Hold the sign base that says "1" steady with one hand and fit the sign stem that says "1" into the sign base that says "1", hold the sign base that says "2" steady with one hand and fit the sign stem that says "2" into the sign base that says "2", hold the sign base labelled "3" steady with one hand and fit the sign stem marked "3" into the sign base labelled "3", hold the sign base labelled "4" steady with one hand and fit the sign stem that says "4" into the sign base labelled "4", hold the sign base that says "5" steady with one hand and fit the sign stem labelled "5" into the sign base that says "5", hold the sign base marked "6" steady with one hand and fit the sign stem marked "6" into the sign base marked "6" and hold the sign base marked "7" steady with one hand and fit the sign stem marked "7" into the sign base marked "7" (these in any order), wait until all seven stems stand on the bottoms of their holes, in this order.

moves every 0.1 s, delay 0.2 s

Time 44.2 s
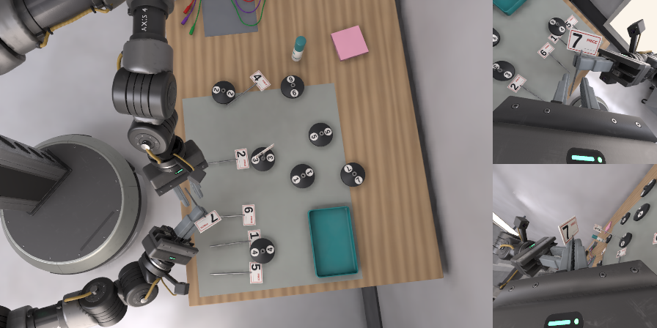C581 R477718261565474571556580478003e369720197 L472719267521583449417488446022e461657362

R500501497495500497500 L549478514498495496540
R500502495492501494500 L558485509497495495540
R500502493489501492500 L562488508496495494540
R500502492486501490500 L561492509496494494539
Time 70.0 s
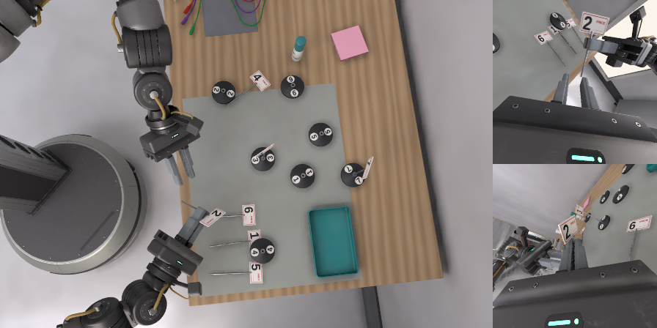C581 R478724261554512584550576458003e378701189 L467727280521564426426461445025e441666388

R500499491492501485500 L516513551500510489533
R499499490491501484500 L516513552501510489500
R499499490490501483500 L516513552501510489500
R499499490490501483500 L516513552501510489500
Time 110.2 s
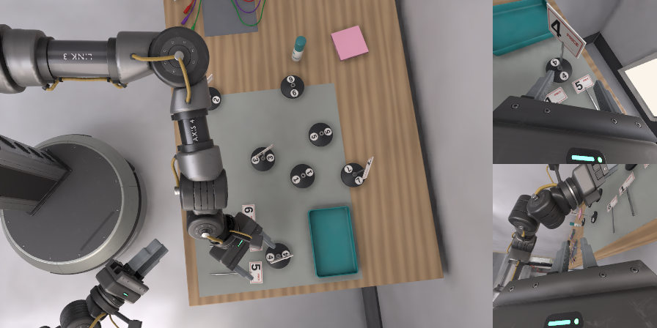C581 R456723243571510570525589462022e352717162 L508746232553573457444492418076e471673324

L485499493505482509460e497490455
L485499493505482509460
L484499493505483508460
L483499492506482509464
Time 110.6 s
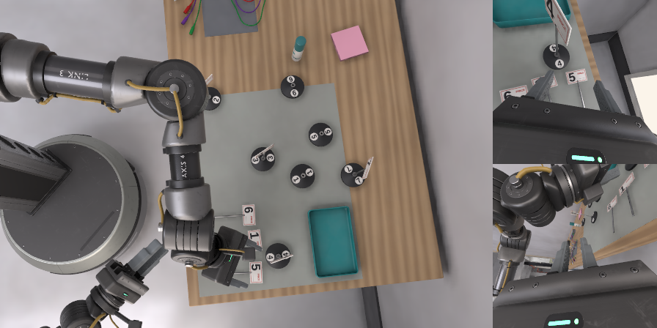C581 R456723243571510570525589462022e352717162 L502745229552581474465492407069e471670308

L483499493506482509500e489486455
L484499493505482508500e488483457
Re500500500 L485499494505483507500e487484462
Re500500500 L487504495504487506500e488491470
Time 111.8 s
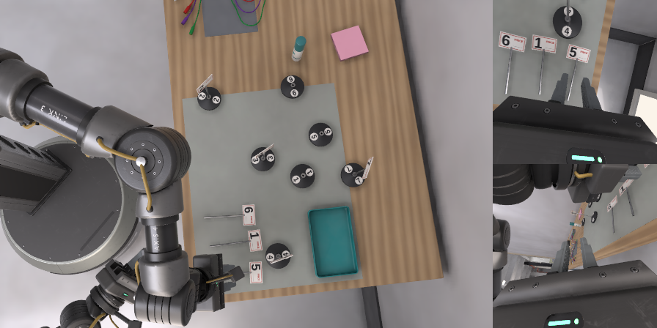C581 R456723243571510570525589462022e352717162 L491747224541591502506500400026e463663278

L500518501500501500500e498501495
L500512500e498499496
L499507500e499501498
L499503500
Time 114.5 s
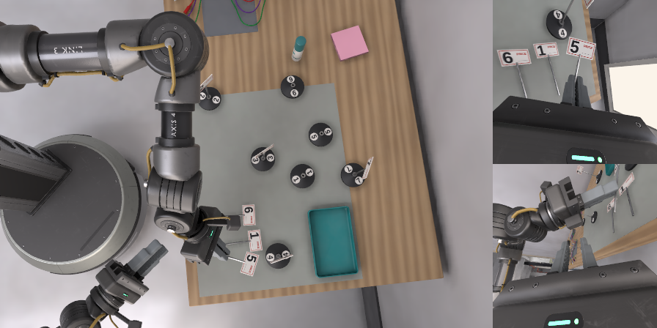C581 R456723243571510570525589462022e352717162 L488740237536580453467464413003e472660324

L494487517484515498500
L494487517485515498500
R501500500500501500497 L494487517485515498500
R509500501500501500497 L494486518484515498500
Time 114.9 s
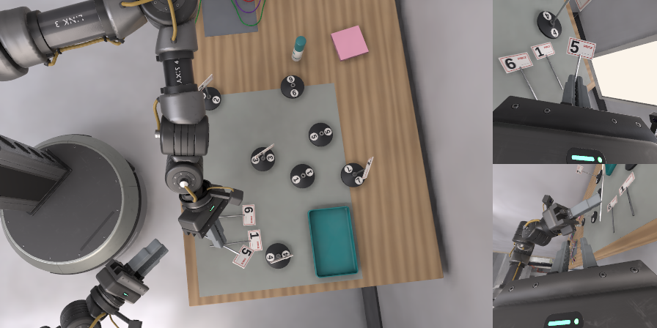C581 R456723243571510570525589462022e352717162 L485735243526568431450449430003e467666348

R519499503 L494486519484514498500
R531499505 L494487519485514498500
R539499508 L494488517486513499500
R544499508 L495490514488511499500
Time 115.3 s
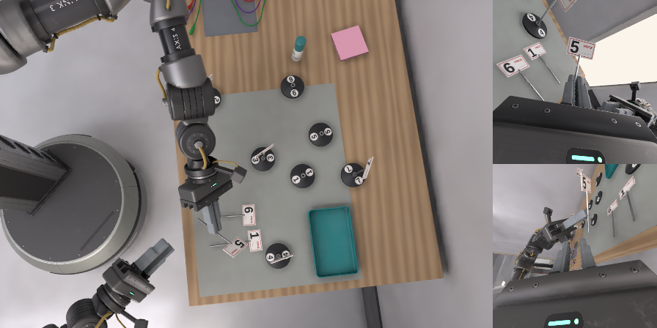C581 R460723243571510570525589462019e354716164 L483730250513551415437438453003e460669364

R544499508500500500500 L496493510491508499500
R538500511 L498496505495505499500
R531501514
R522502515 L499500500
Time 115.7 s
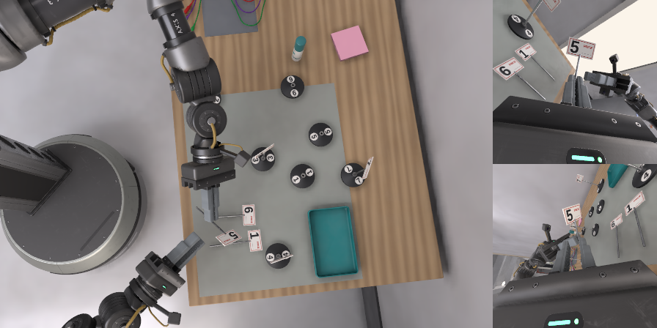C581 R477723247571510570525589462019e367710175 L481726256502538408431434471003e455671371

R517501513
R509501509
hold
hold
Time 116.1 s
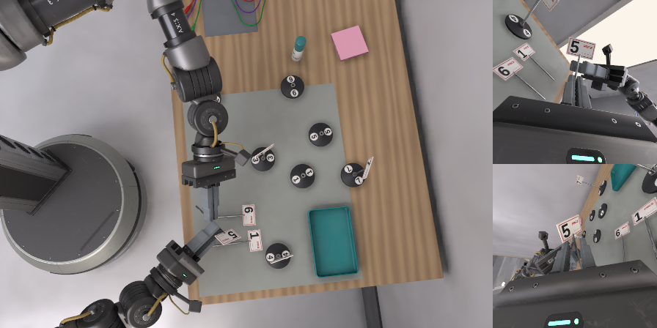C581 R486723252571510570525589462019e375706186 L481726256501538407430434472003e455671372

R499500499500500500481
hold
hold
hold
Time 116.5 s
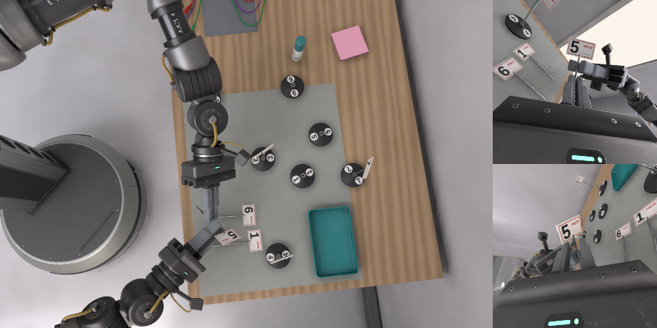C581 R486724253571510570525589462019e376706188 L481726256501538407430434472003e455671372

hold
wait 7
L500500500500500500519
hold
hold
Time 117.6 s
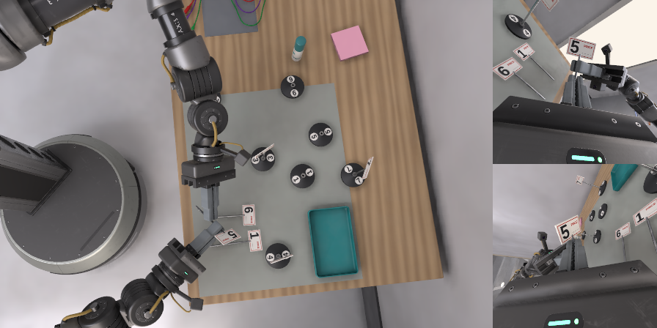C581 R486724253571510570525589462003e376706188 L481726256501538407430434472003e455671372

R499499499
hold
R500500499
L500497505
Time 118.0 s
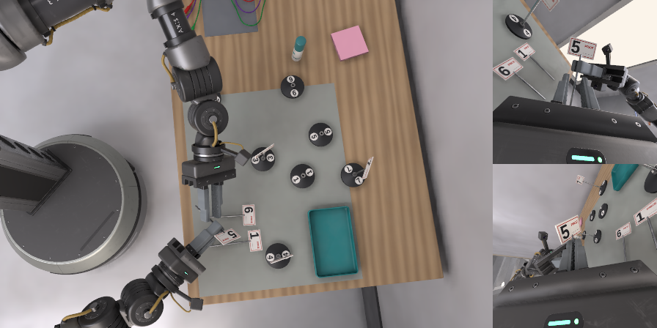C581 R486724253571510570525589462003e375706188 L481726256501538407430434472022e455671372

L500492517
L504484529501499499500
L511475537503497497500
R498499500499500498500 L523472537505495494540
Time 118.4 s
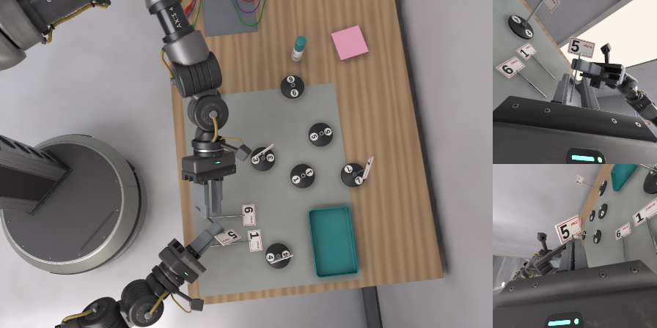C581 R486724253571510570525589462003e375706188 L481724260501538407430434472022e454670374

R498499499496499495500 L536475535508493492540
R497500497493498491500 L546484533509492491540
R496499497490498488500 L552492533510492490540
R495499497488498485500 L553499535509492490536
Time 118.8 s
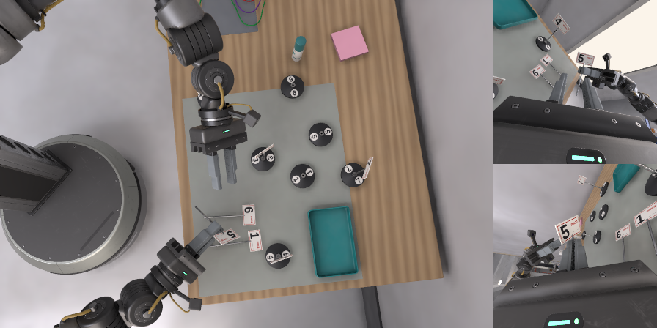C581 R486723253571509570529587460003e375706187 L491714274511544411428442462037e445666384

R494498498487497484500 L554501536509491490500
R494498497488497483500 L553502537510491490500
R494498497488497484500 L553502536510491489500
R494500496487497484500 L553507535510491489500
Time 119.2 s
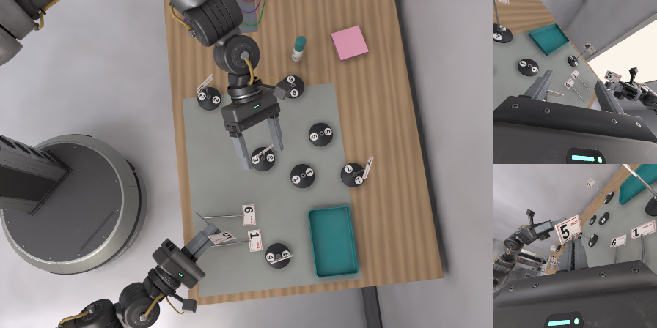C581 R484723252570506571546572448003e374705185 L512714288527552419426457448080e444665385

R494499497487497484500 L551515534510490489500
R493499498487497483500e499499495 L545527531511490488500e509500490
R494499498488497483500e499497495 L536540525511490488500
R494498497488497484500e499496494 L528549519510490488500
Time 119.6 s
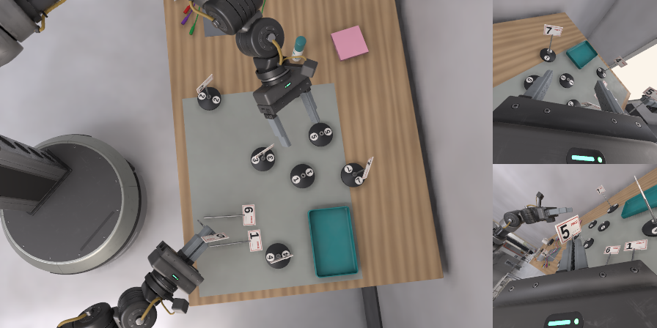C581 R481723250568503573562550440003e374705182 L532717302544557431428476435080e447665382

R494499496488497484500 L521555515510491489500
R493499497488497484500 L516550510508493491500
R494500498488497484500 L511539502504496495500
R494499498489498486500 L506525499
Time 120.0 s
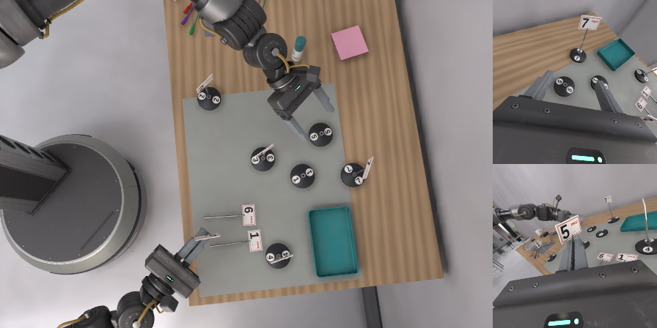C581 R479722249566501575573524436003e373703179 L543736310560558445435496425080e451668378

R496499498491498489500 L502512498500499499500
R497499498495499493500 L500503499
hold
R499500500499500499500
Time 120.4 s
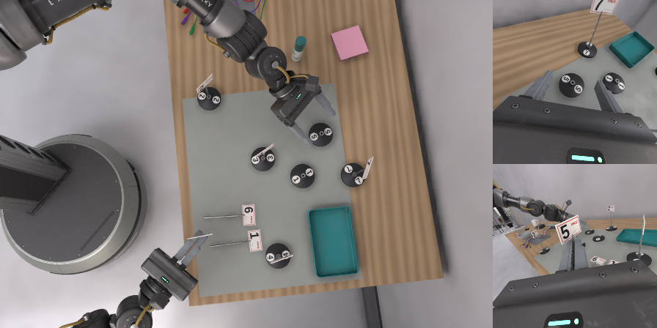C581 R477722248563500577577502437003e373702178 L545745310563557448436499423080e454672373

hold
hold
L503508498501500500496
L506516495
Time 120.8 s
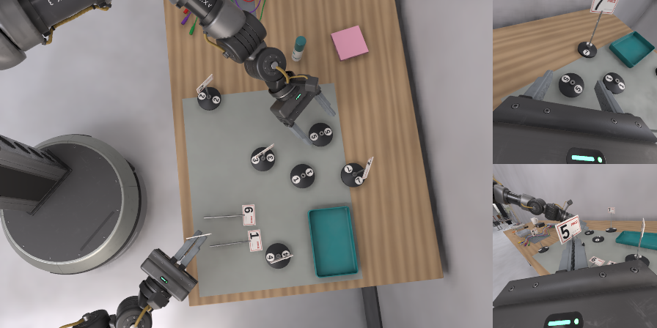C581 R477722248563500578578500437003e373702178 L545745310563557448437500423080e454672373

L507521494
L506519495
L503513497
R499499500 L501507499
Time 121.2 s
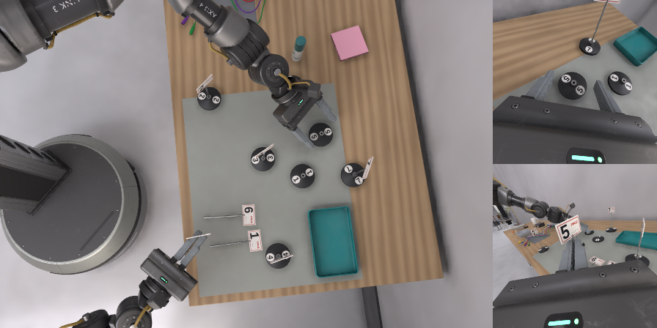C581 R477722248563500577577500437003e373702178 L547751308563558448436500423076e456674369

hold
hold
L500500500
L500500500500499500460
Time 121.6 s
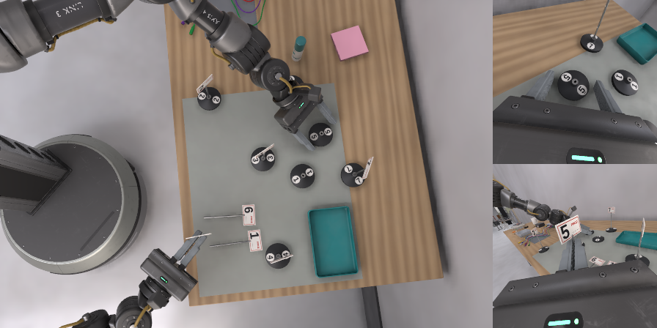C581 R477722248563500578578500437003e373702177 L548754308563558448437500423076e458676366

L500500500500499500460
L499499500500500500460
hold
L500500500500500500460
L500500500500500500490
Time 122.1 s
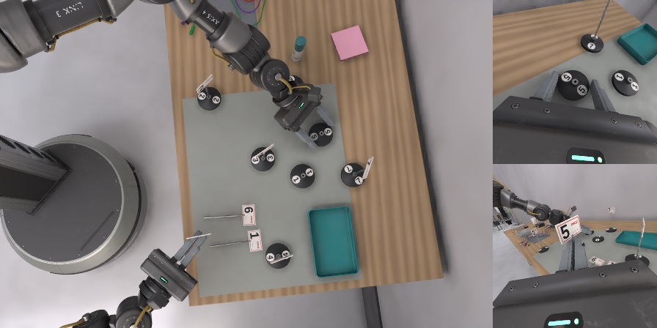C581 R477722248563500578578500437003e373702177 L548754308563558449437500422060e458676366

L500500500500500500490
L500500500500500500490
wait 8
L497488501
L492476502
L478465504499502499500
L462464507499503500500
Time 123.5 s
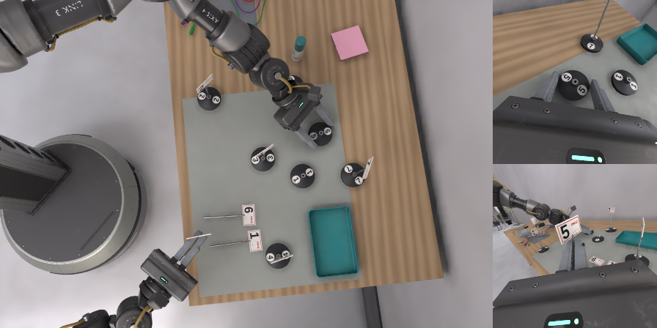C581 R477722248563500578578500437003e373702177 L547753308563558449437500422060e457676367

L451463509500504500500
L448464509500504500500
L448467508500505500500
L448468507499505500500
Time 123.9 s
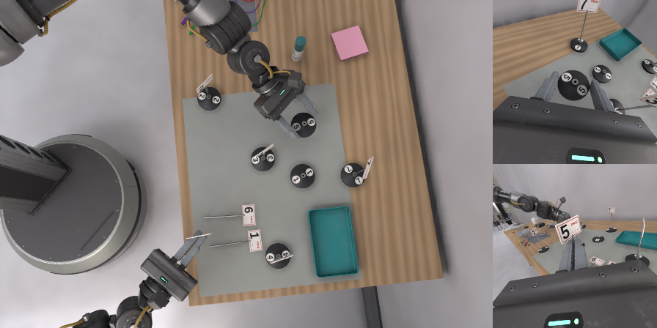C581 R477722248563500578578500437003e373702177 L533738311562558447435500424060e448669381

L446471502499505500500e460496530
L443477497500505500500e463499527
L442486486500506500500
L445497477500506500500
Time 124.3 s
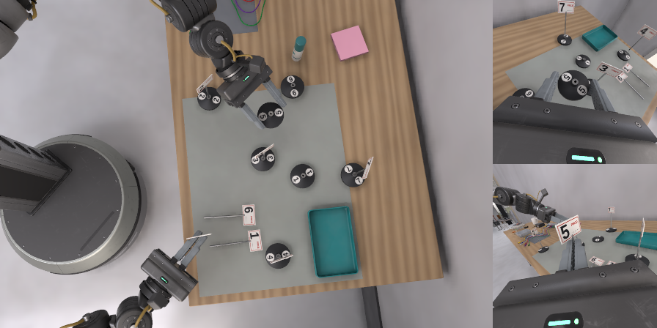C581 R477722248563500578578500437003e373702177 L512727313559558443430500428060e433666395

L450509467499506500500
L457519461499505501500
L465526456499505501500
R500500501 L470530455500505500500
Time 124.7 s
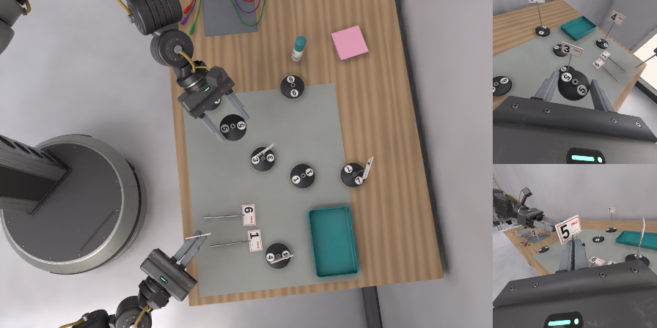C581 R477722248563500578578500437003e373702178 L492727303555557439425500433060e426665399

R498501510 L473532455500504500500
R495503521 L473532455500504500500
R492505535 L475532458500504500500
R490506545 L477531462500504500500
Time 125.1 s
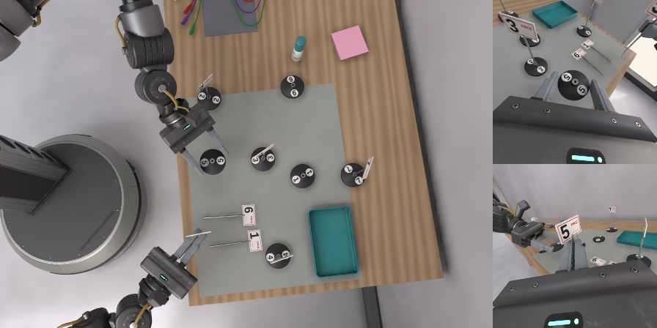C581 R477722251563500577577500437003e373702178 L481739286551558436422500438060e439668389

R490507547 L484528474
R491508542 L491524486
R494508530 L496517496
R497510520 L499509499
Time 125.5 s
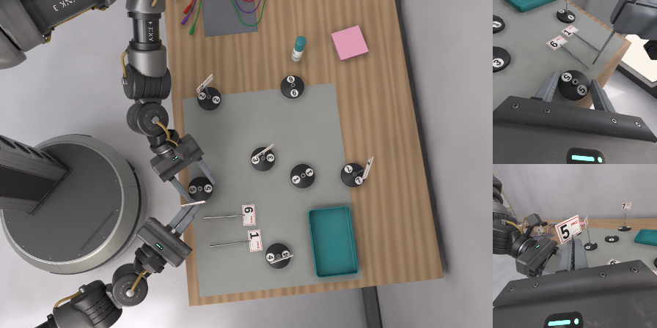C581 R473725267563500577577500437003e374705184 L473751273548558434419500441060e453676374

R500512510
R501513506
R501509502
R501504500
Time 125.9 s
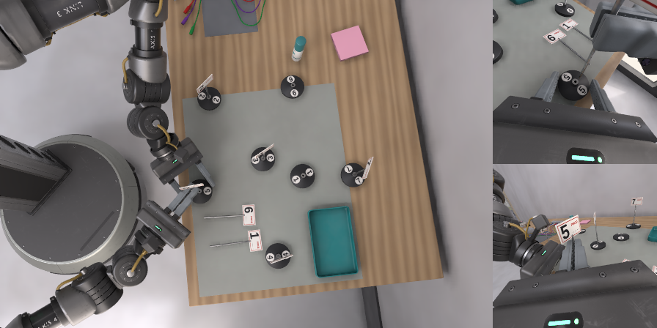C581 R472729274563500578578500437003e375708191 L473754272548557434419500441060e454679371

hold
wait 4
R500501499
hold
hold
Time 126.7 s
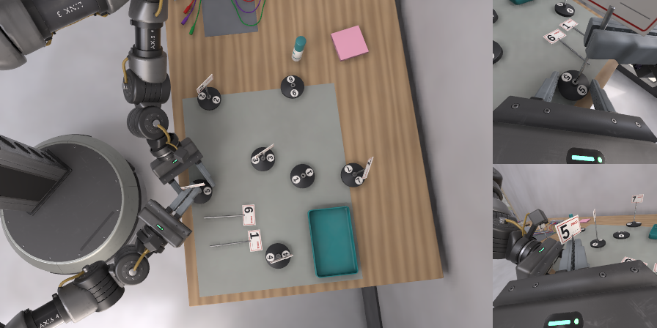C581 R473731275563500577577500437003e375709192 L473754272548557434419500441060e454679371

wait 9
R501500501
R501501502
R501503501
R500505500
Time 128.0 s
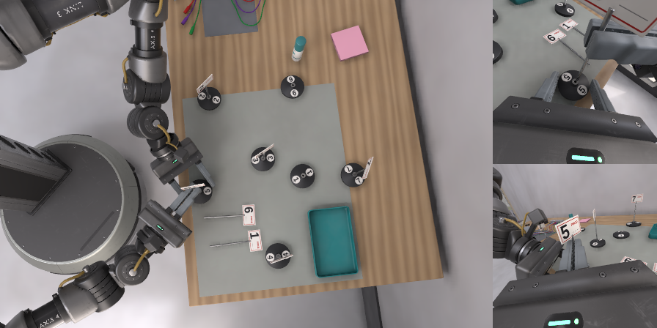C581 R473731274563500578578500437003e375709192 L473754272548557434419500441060e454679371

R500505500
R500505500
R500506499
R500507499
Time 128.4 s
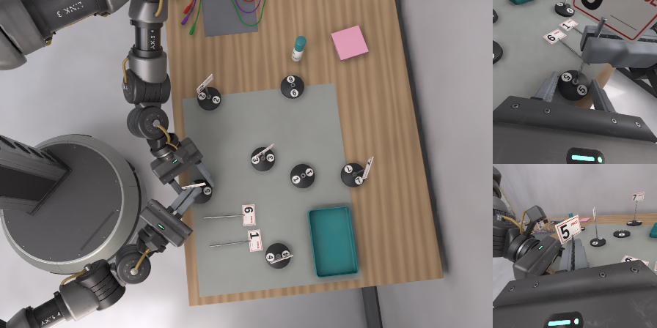C581 R473733275563500578578500437003e375710194 L473754272548557434419500441060e454679371

R500506500
R500505500
R500505500
R500505500
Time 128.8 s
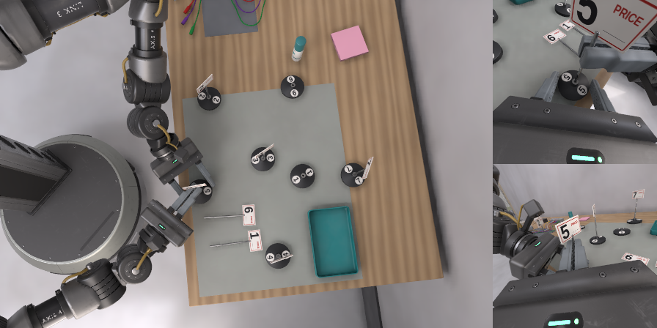C581 R473735275563500578578500437003e374711195 L473754272548557434419500441060e454679371

R500503500
hold
hold
R500501500500500501519
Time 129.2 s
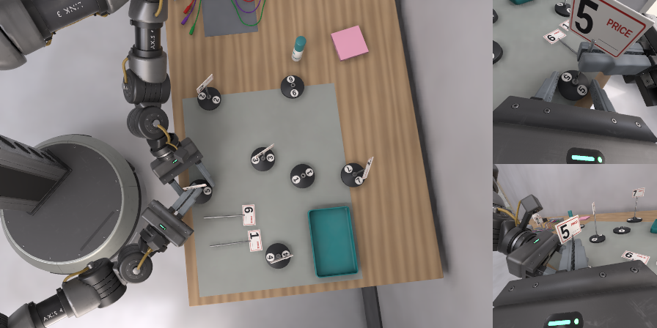C581 R473736275563499577577500437003e374712196 L473754272548557434419500441060e454679371

hold
hold
hold
R500500500
hold
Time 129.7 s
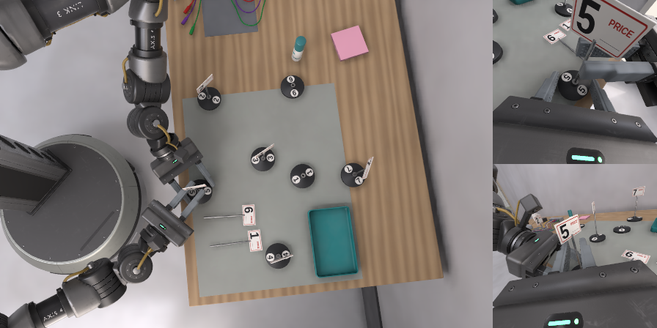C581 R473737275563500577577500437022e374712196 L473754272548557434419500441060e454679371

R496500496
R490500488
R483498479501500501500
R480495475503500503500
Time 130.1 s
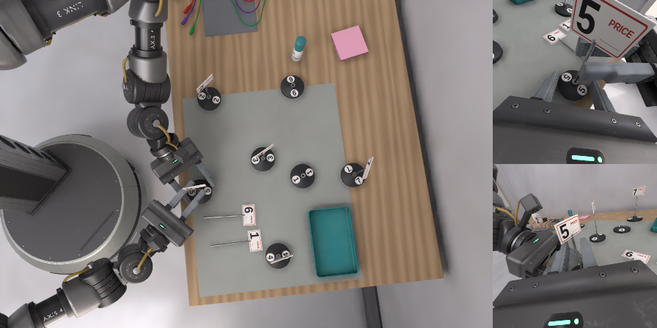C581 R473737275563500577577501437022e374712195 L473754272548557434419500441060e454679371

R481491478506499506500 L500495502
R486490486509499510500 L499485505
R491489493511499514500 L504474514
R492488497512500515500 L511468526500498500500
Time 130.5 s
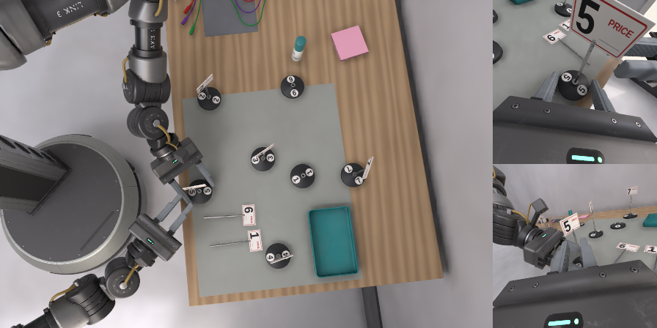C581 R466736267563500577577504437022e369713183 L473754272548557434419500441060e454679372

R493486497512500515500 L519467536500497500500
R493486496512500515500 L523468540499496500500
R494486496512499515500 L525468541499496500500
R494486496512499515500 L525469542500496499500
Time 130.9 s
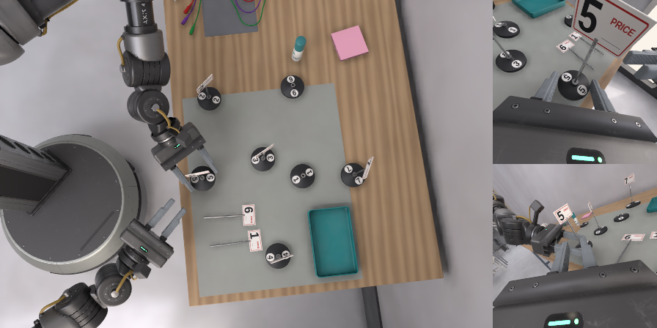C581 R463731264563500578575527439022e366713177 L475745279549558435420500440060e446671383

R494487497511500514500 L527470541500497499500
R494487497511500513500 L529472540500496500500e468494522
R495489497510500512500 L535476537500496500500e478498514
R496491497508499510500 L542483534500495500500e489501507
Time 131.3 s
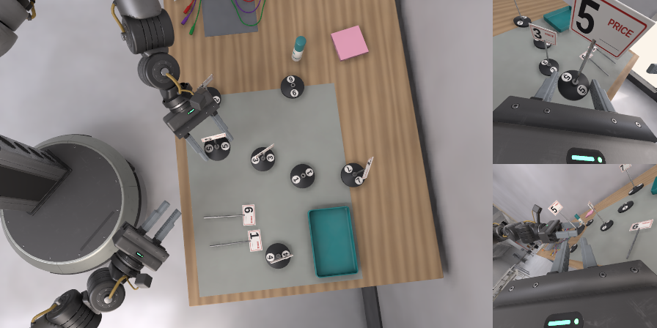C581 R460725263563501578566553447022e364713174 L486731297553557437423500436060e431665396

R497494498505500506500 L547494527500495500500
L552503519500494500500
L552512509500495499500
L551520501501495499500
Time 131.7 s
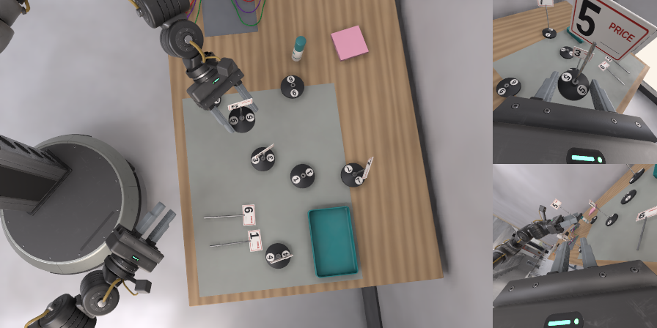C581 R459722262562501578558567454022e363713172 L501725311556558440427499431060e426665399

L549525496501496499500
L548528492500496500500
L547530490500496500500
L546530489500496499500
